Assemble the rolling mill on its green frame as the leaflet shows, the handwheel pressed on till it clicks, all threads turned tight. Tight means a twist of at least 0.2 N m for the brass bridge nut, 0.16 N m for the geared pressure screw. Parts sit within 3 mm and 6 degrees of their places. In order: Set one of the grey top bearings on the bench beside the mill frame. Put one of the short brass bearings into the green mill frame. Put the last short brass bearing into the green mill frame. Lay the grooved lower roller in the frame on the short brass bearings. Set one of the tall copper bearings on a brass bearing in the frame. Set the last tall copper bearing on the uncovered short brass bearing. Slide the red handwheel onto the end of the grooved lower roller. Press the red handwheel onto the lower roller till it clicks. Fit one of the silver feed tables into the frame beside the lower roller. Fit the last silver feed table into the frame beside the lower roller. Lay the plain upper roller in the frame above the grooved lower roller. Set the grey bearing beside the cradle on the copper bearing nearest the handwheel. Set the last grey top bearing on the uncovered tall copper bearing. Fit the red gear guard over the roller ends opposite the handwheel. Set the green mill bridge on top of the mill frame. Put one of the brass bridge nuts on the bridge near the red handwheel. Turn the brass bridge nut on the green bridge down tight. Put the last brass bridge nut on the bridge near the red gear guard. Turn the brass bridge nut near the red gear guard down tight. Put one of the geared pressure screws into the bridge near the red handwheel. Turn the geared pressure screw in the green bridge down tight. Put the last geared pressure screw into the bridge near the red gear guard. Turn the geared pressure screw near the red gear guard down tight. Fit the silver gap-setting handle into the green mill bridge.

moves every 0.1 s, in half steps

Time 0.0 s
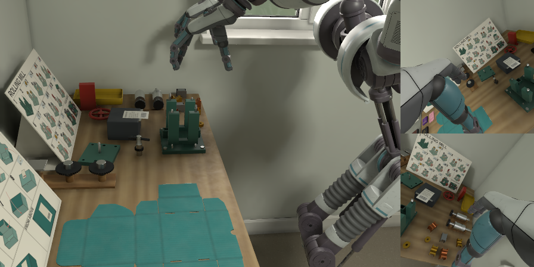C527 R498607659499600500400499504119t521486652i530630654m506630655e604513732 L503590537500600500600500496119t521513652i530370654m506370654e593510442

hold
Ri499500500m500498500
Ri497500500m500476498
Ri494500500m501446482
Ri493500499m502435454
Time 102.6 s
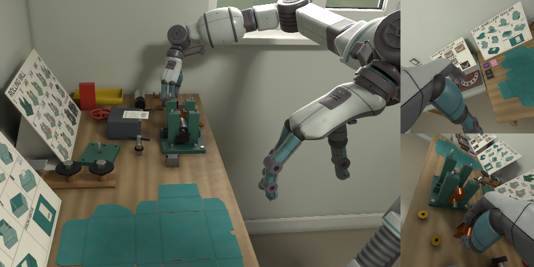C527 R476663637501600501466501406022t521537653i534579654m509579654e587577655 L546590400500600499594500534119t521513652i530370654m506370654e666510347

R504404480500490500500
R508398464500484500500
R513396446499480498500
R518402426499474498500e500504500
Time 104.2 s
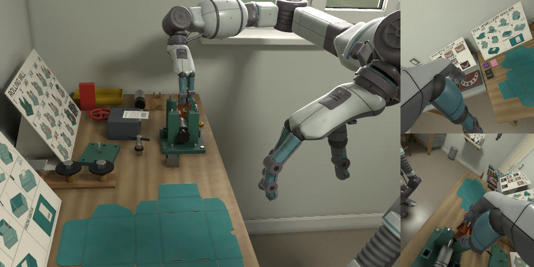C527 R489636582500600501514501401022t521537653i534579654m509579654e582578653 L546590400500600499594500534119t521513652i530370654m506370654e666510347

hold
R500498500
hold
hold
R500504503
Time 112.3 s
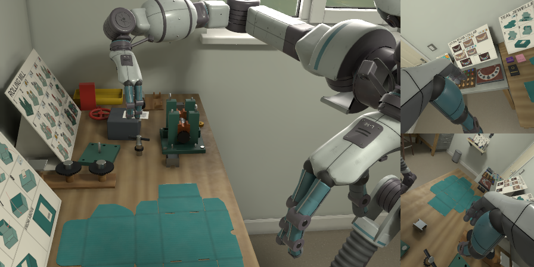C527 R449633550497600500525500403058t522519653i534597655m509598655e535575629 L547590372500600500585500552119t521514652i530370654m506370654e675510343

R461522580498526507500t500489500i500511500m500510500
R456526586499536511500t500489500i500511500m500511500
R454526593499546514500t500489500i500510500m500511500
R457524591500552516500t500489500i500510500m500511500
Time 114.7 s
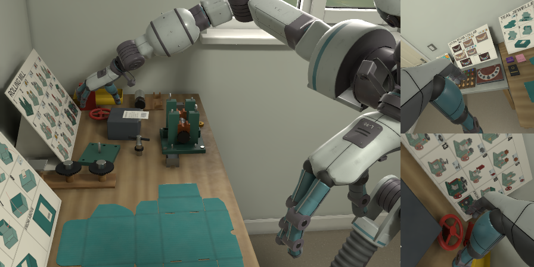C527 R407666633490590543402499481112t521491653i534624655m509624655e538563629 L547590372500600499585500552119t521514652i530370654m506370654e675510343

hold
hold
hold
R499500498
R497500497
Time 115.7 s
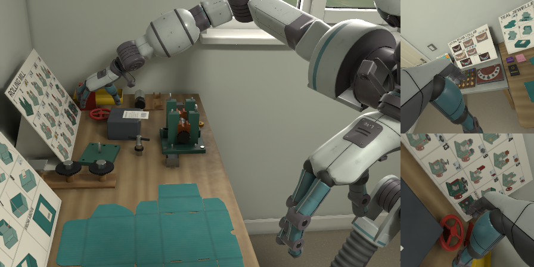C527 R407667632490590543402498481112t521491653i534624655m509624655e538564629 L547590372500600499585500552119t521514652i530370654m506370654e675510343

R505530488
R504532489500498500500
R502532493
R502528499
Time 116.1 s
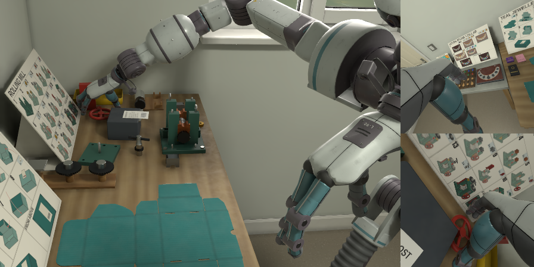C527 R408673630490590543402498480112t521491653i534624655m509624655e536567629 L547590372500600499585500552119t521514652i530370654m506370654e675510343

R502522499
R500514500
R500506500
hold
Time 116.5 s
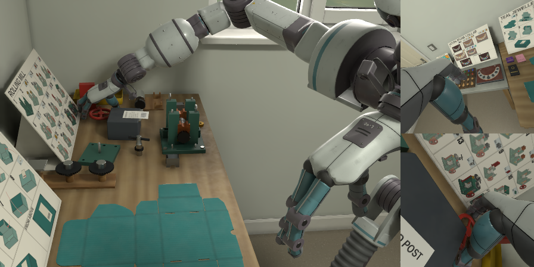C527 R408677630490590543402498480112t521491653i534624655m509624655e536569628 L547590372500600499585500552119t521514652i530370654m506370654e675510343

hold
R500500500t500502500i500499500m500499500
Rt500506500i500496500m500496500
Ri500496500
Rt500505500i500496500m500495500
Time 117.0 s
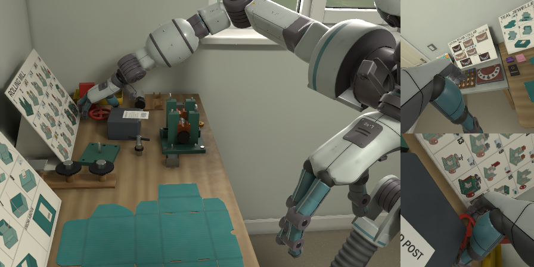C527 R408677630490590543402498480102t522497653i534620655m509621655e536569628 L547590372500600499585500552119t521514652i530370654m506370654e675510343

Rt500505500i500496500m500495500
Rt500505500i500496500m500495500
Rt500505500i500496500m500495500
Rt500505500i500496500m500495500
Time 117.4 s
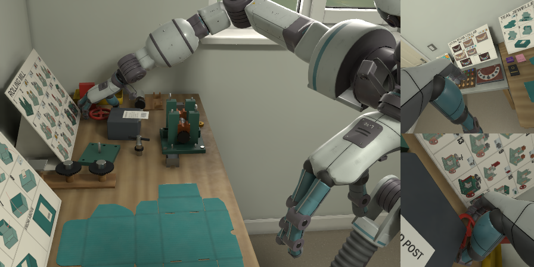C527 R408677630490590543402498480091t522502653i534614655m509614655e536569628 L547590372500600499585500552119t521514652i530370654m506370654e675510343

Rt500499500i500496500m500495500
Rt500499500i500496500m499500500
Rt500507501i500499500m500498500
Rt500521500i499494500m500492499
Rt501534498i499487500m500485498
Rt502536497i499484500m500483498
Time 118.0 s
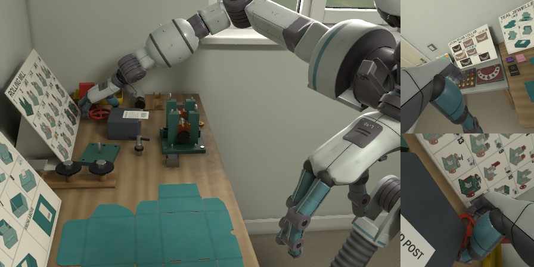C527 R408677630490590543402498480086t522506653i534612655m509612654e536569628 L547590372500600499585500552119t521514652i530370654m506370654e675510343

Ri499483500m500482498
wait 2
R500482500497500500500m500482498
R500462500
R501440502494500500500
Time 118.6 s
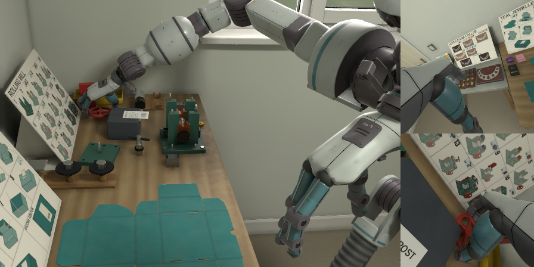C527 R408673630490590542402498480086t522506654i534611655m509612654e537566629 L547590372500600499585500552119t521514652i530370654m506370654e675510343

R506426500489500496500
R512410505482500495500
R521404506475500496500e539444508
R533412511469502495500e550456515
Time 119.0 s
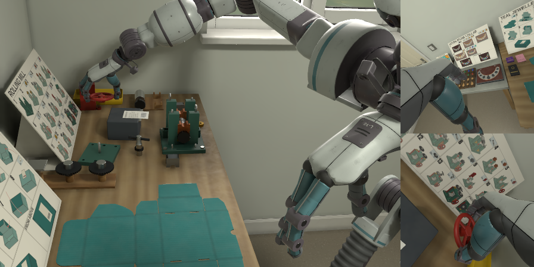C527 R410656630492595531402498480086t522506654i534611655m509612654e543555630 L547590372500600499585500552119t521514652i530370654m506370654e675510343

R546426513466502492500e558474521
R553438515464502492500e559490525
R559456515461502492500e559500525
R564474516460502490500e558514526
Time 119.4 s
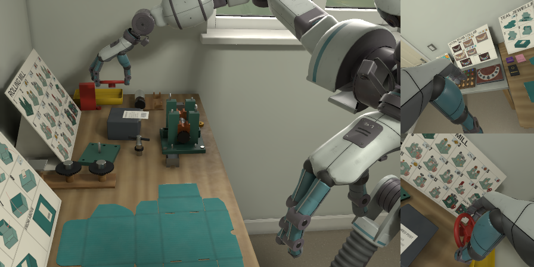C527 R422643632497600505402498482085t522506654i534611655m509612654e555551634 L547590372500600500585500552119t521514652i530370654m506370654e675510343

R566486511457502490500e556530528
R570496510452502491500e556540528
R575508506448502490500e551544525
R579514502444502488500
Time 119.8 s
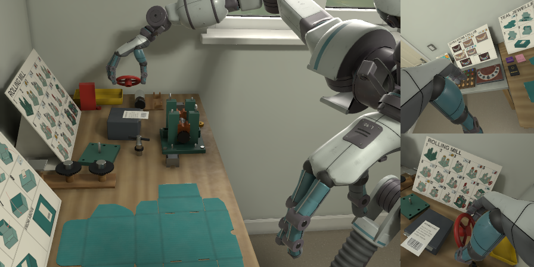C527 R437642633503596472401499484085t522506654i534611655m509612654e568558640 L547590372500600500585500552119t521514652i530370654m506370654e675510343

R582520500443502489500
R574524499450502491500
R561524500459502493500
R554524495464500492500
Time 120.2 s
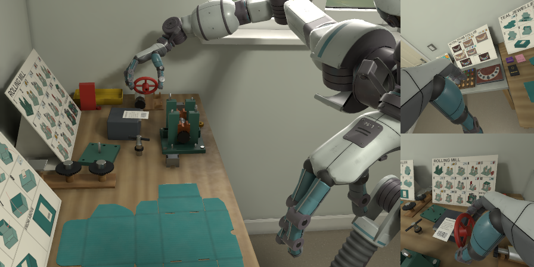C527 R453646631508579439401499486085t522506654i534611655m509612654e577569644 L547590372500600500585500552119t521514652i530370654m506370654e675510343

R556526494466500492500
R564530494468502494500
R571536493468502494500
R573540492469500495500
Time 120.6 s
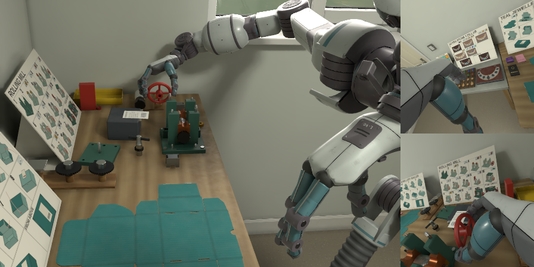C527 R467653629510561422401500487085t521506654i534611655m509612654e588582646 L547590372500600500585500552119t521514652i530370654m506370654e675510343

R571548490472500495500e558584500
R563552490478500496500e559590494
R546552492485500498500e548592488
R530546495490500498500e526580488
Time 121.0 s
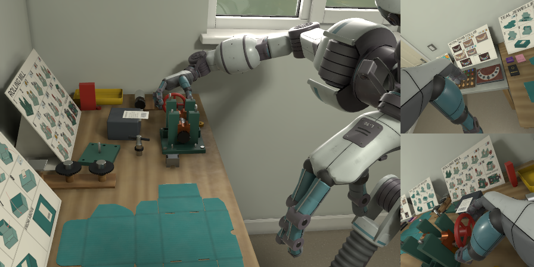C527 R480663626511547412401500488085t521506654i534611655m509612654e600602645 L547590372500600500585500552119t521514652i530370654m506370654e675510343

R514538498e511566488
R504524499497500500500e506546489
R500510500e500524494
R501502502
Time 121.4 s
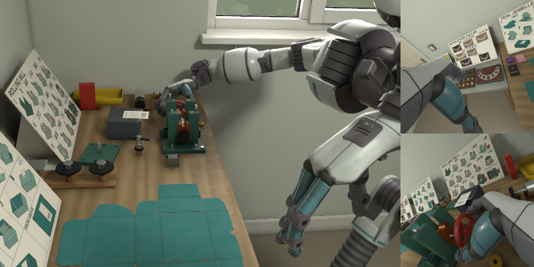C527 R482669626511544411401500488085t521506653i534611655m509612654e602613642 L547590372500600499585501552119t521514652i530370654m506370654e675510343

hold
hold
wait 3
R501498502i497483500
hold
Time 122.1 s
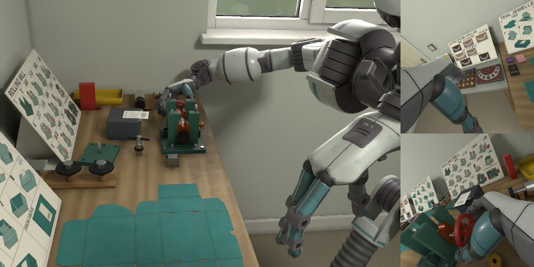C527 R482669626511544411401500488085t521506653i533611655m509612654e602613642 L547590372500600499585500552119t521514652i530370654m506370654e675510343

hold
hold
R503498497503498500500
R507498496508496501500e507504499
R506498492e510514496
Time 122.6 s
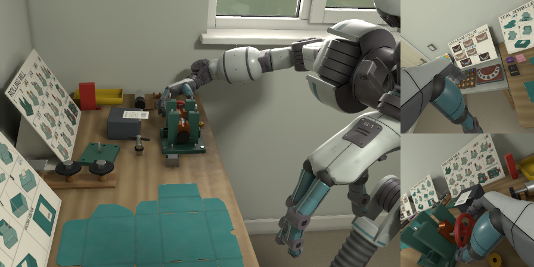C527 R483669626512547412401500486085t521506653i533611655m508612654e603613642 L547590372500600499585500552119t521514652i530370654m506370654e675510343

R505498490e512518495
R502498487e509520495
R502500490e506520495
R502498490e508522493
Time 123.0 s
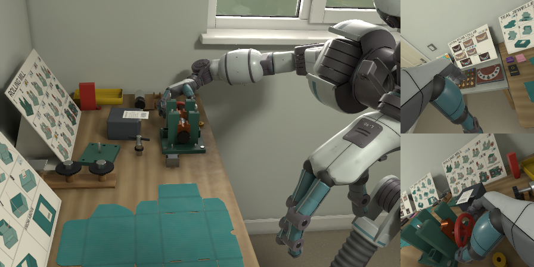C527 R484669623512547413401500486085t521506653i533611655m508612654e605617641 L547590372500600499585500552119t521514652i530370654m506370654e675510343

R502498487e510518494
R502498485
R502496485
R502496487
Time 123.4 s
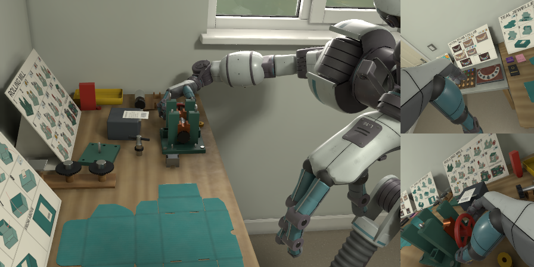C527 R484669621513548413401500486085t520506653i533611655m508612654e607619640 L547590372500600499585500552119t521514652i530370654m506370654e675510343

R501496492
R502498496
hold
hold
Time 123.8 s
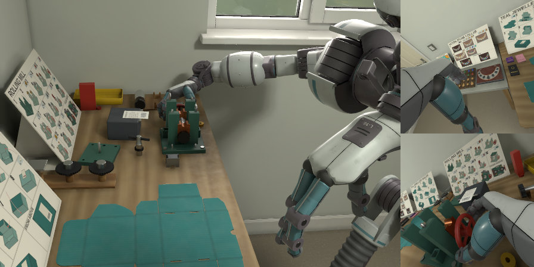C527 R485669620512547413401500486086t520506653i533611655m508613654e608619640 L547590372500600499585500552119t521514652i530370654m506370654e675510343

Rt504526499i499487501m501486499
Rt501509500i500496500m500495500
Rt500499500i500501500m500501500
hold
Rm500501500
R500500500t501500500i500501500
Rt500498500i500503500m500502500
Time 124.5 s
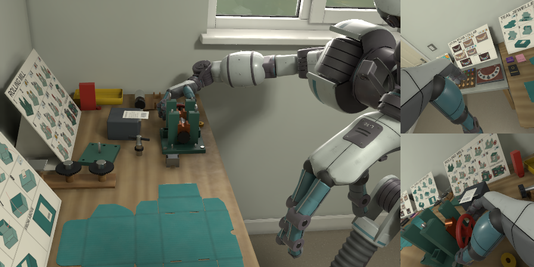C527 R484669619512547413401500486090t520504653i533613655m508615654e608619640 L547590372500600499585500552119t521514652i530370654m506370654e675510343

Rt501492500i500507500m501506500
Rt501491500i500507500m501509500
Rm501505500
Rt501498500m500501500
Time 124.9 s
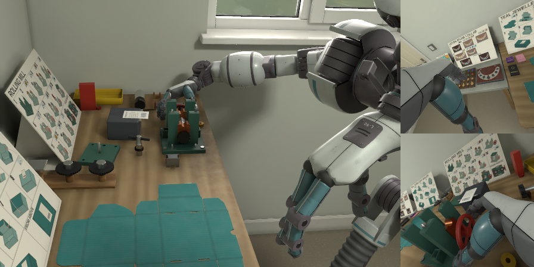C527 R484669619512547413401500486107t521494653i533621655m509622655e608619640 L547590372500600499585500552119t521514652i530370654m506370654e675510343

Rm500499500
R500500503
R498500513
R498500525
R503502537
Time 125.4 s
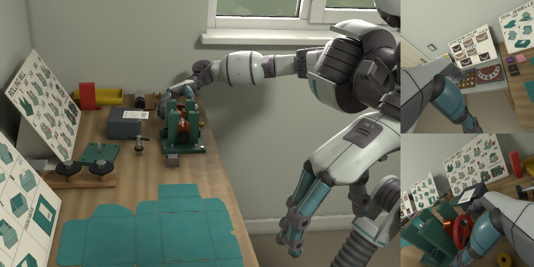C527 R484669622512547413401500486107t521494653i533621655m509622655e607619640 L547590372500600499585500552119t521514652i530370654m506370654e675510343

R514504541
R531504529
R546506516
R550508509
